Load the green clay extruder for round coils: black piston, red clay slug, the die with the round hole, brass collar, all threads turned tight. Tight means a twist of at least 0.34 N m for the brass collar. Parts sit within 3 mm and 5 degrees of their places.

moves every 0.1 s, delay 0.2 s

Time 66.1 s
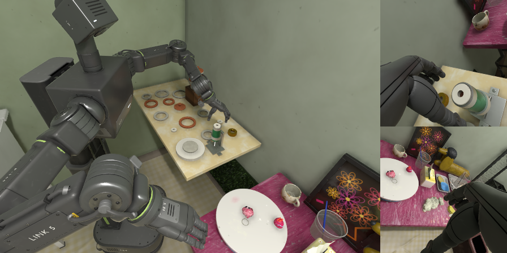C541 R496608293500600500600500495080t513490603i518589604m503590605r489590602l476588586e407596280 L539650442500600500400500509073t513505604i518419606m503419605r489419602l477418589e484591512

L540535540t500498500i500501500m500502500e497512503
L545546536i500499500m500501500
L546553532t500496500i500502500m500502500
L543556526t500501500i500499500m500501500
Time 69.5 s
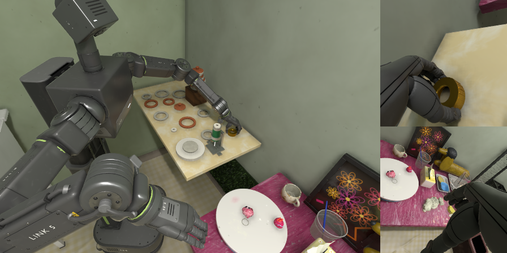C541 R496608293500600500600500495080t513490603i518589604m503590605r489590602l476588586e406596280 L569695467500600499400500509047t513491604i518431605m503430605r489435602l477434592e489612500

L486450491500509500500e494469521
L478441486500510500500t502465490r501505499e490464525
L473437482500511500500t501467491i499521496m501514497r501503500e488464524
Re502503499 L470438478500511500500t500472494i499517497m501511498e488468520
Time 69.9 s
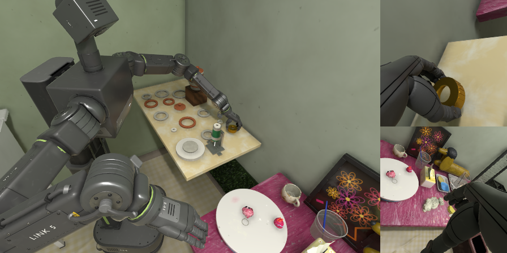C541 R496608293500600500600500495080t513490603i518589604m503590605r489590602l476588586e406596280 L566682465500600500402501517046t514490605i518432605m503431605r489437602l477437592e487602508

L469439474500511501500t499477496i500514498m501509498r500502500e490469516
L468442470500511501500t499481497i500512499m500508499
L467445467500511501500t499483498i500511499r500501500
L466455466500512501500
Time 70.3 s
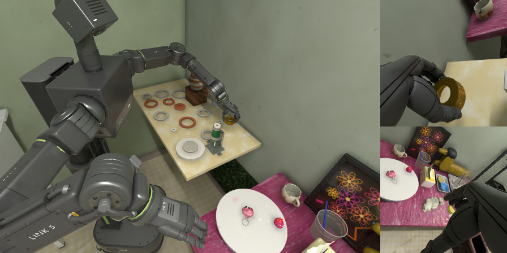C541 R496608293500600500600500495080t513490603i518589604m503590605r489590602l476588586e407596280 L557661457501600500405501530047t513491605i518432605m503431606r489437602l477437592e482592514

L465468466500514501500t501474496i499515498m501510498r501502499
L466487468500518501500t502463490i499520496m501513497r501504499
L469503472500520501500t503461489i499521496
L476513479500519500500t503460488i499522495m500514496l500501500
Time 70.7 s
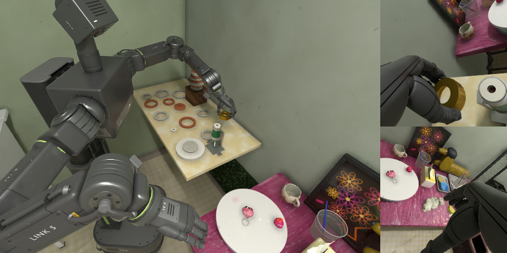C541 R496608293500600500600500495080t513490603i518589604m503590605r489590602l476588586e407596280 L547648446501600500409500542048t512492605i518433606m503432606r489438602l477437592e481587515

L483515486499515500500t503461488
L490510493499509500500t502464490i499521496
Lt502469492i499518496m501512497r500503500l500501500
Lt501475495i499515497m501510498r500502500
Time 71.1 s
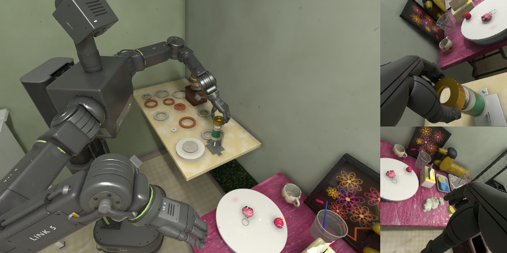C541 R496608293500600500600500495080t513490603i518589604m503590605r489590602l476588586e407596280 L538651437500600500421500562046t513491605i518433606m503432606r490438602l477438592e482589514

Lt501481497i498512498m501508498r500501500
Lt500484498i499509499m500507499
Lt500485499e502496497
L500501500t501480498i499510499m500508499
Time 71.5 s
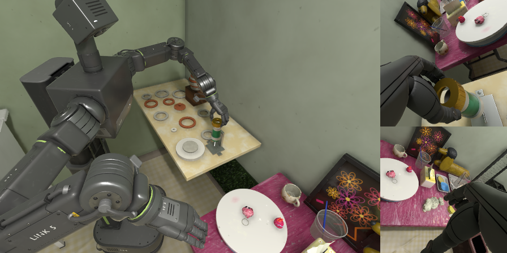C541 R496608293500600500600500495080t513490603i518589604m503590605r489590602l476588586e407596280 L538651436500600500423500563047t512492604i518433605m504432605r489438602l477439592e482589514

L500503500t502470495i499515498m500510498r500502500
L499505500t503460489i499521496m501513497r500503499
L499506500t503460488i499522495m501514496r500504499
L499506500
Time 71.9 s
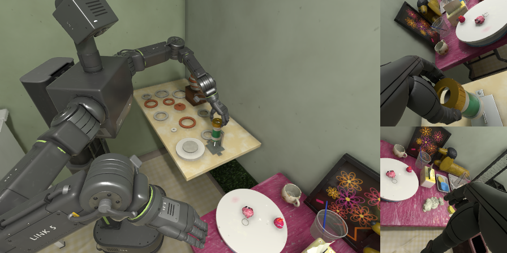C541 R496608293500600500600500495080t513490603i518589604m503590605r489590602l476588586e407596280 L538652436500600500423500563047t512492605i518433605m503432606r489438602l477439592e483588514

L499506500t503462489
L499506501t502465491i499520496m500514497
L499505501t501471494i499517497m500511498r501502500
L499503501t500478496i499513498m501509498r501501500
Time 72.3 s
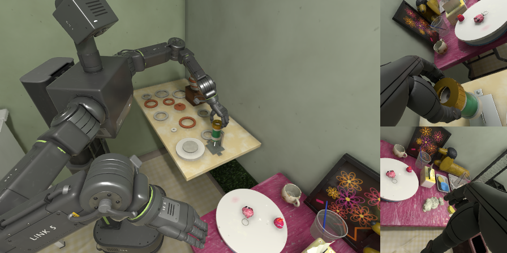C541 R496608293500600500600500495080t513490603i518589604m503590605r489590602l476588586e407596280 L538654436500600500423500563046t513491605i518433606m503432606r489438602l477439592e483589513

Lt500483498i500510499m501508499
Lt499487499i500508499m501507499r501501500
Lt499485499i500509499
Lt500476496i499513498m501509498
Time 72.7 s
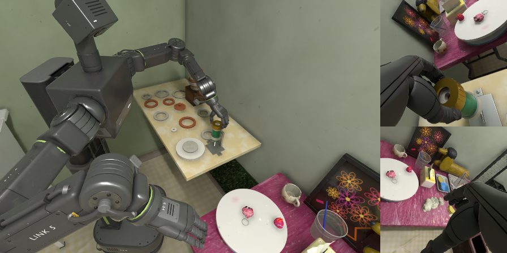C541 R496608293500600500600500495080t513490603i518589604m503590605r489590602l476588586e407596280 L538655436501600500423501563048t513493605i518433606m503432606r490438602l477439592e483590513

L499499501500500500500t502464491i499519496m500512497r500503499
Lt503461490i499520496m500513497
Lt503462490
hold
Lt502468493i499517497m501512498
L499501501500507500500t501486499i500507499m500505499r500501500
L498502501500516501500t500499500i500501500m500501500
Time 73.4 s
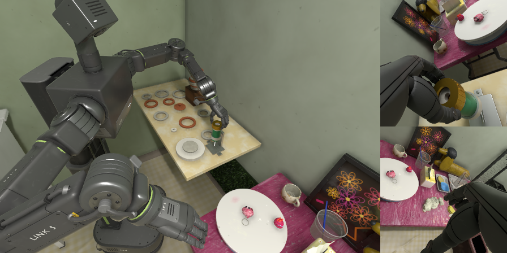C541 R496608293500600500600500495080t513490603i518589604m503590605r489590602l476588586e407596280 L538655436501600500423501563047t512492605i518433605m503432606r489438602l477439592e483590513

L497502502501530501500i500501500
L497502502501542501500t499499500m500501500
L498501502500551500500t500488499i500505499m501503499r501500500l500496500
L498500502499559500500t502471495i499514498m501508498r501502500l500497500
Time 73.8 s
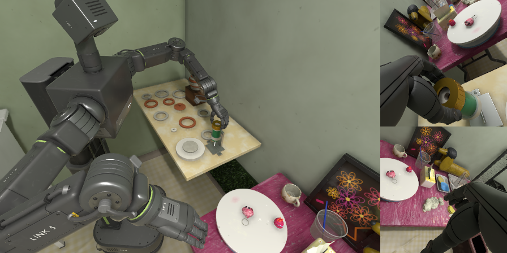C541 R496608293500600500600500495080t513490603i518589604m503590605r489590602l476588586e407596280 L538656436500600500434500575050t513493605i518431605m503431606r489438602l477439592e483589513

L498499503498565500500t504457487i499522496m501513497r501504499
L498499502498569501500t504453482i499526494m500515496r500506499e525519462
L498498501498561501500t503457484i499525494r500507498
L498498500498539500500t502461487i499524495m501515497
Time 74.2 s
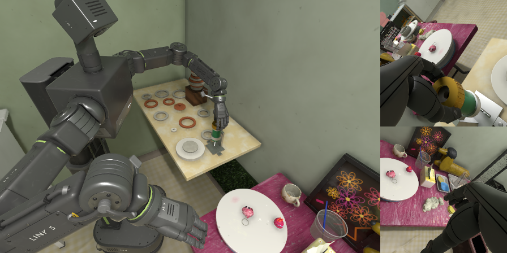C541 R496608293500600500600500495080t513490603i518589604m503590605r489590602l476588586e407597280 L538656437500600502505498600047t514490605i518431605m503430605r489437602l477436592e489597506

L498498500499518500500t500467491i500519497m501511498r501504499
Lt498475494i500514498m501508498r501502500
Lt497481497i500510499m501506499r501501500
Lt497487498i499507499m501505499
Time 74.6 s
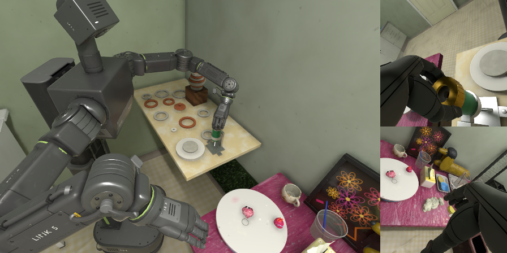C541 R497608293500600500600500495080t513490603i518589604m503590605r489590602l476588586e407597280 L538656437500600500548500588047t515490605i518431605m503431606r489438602l477436592e493598499

L499498498t499492500i500504500m500503500r500501500
L500499493500498500500t501498500i500501500m500501500
L503500486500495500500t501499500i500499500m500499500r500499500l500499500
L507501478500491500500t500499500i500498500m500497500r500498500l500498500
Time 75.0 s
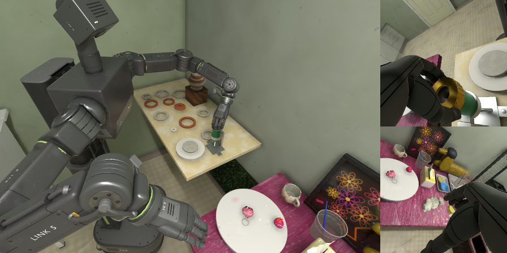C541 R496608293500600500600500495080t513490603i518589604m503590605r489590602l476588586e407597280 L538656437500600500548500588049t513493605i518432605m503431606r489437602l477436592e493598499

L507501473500488500500t499497500i500496500m500496500r500497500l500497500
L502500470500487500500t499495500i500496500m500496500r500496500l500497500e505499488
L493500471500486500500t502498500i500492500m500493500r500489500l500490500e503496494
L484500476499485500500t506496501i500495500m500495500
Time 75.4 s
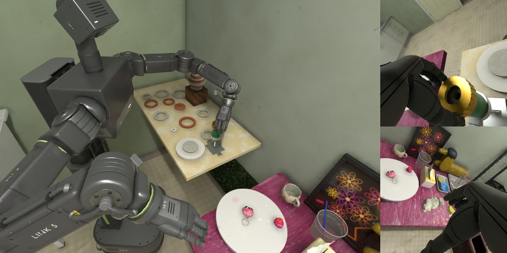C541 R497608294500600500600500495080t513490603i518589604m503590605r489590602l476588586e407597280 L541656430500600500539500592060t510502604i518429605m503428606r489436602l477433592e495599494

L479500486499484499500t510496501i500498500m500499500
L477500498499484499500t513496501i500501500l500498499
L480501509500484500500t514499501
L486502518499484500500t513504501
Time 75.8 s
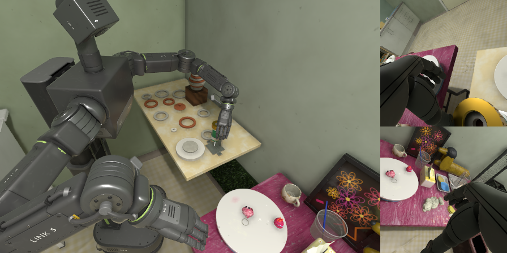C541 R496608293500600500600500495080t513490603i518589604m503590605r489590602l476588586e406596280 L537656421500600500523500597056t505493604i518424605m503424606r489426602l477425592e494597497

L494502523499485501500t507508500
L502502525499485500500t502509500
L511502524500485500500t498509500
L519501519500485500500t494509500e495495508
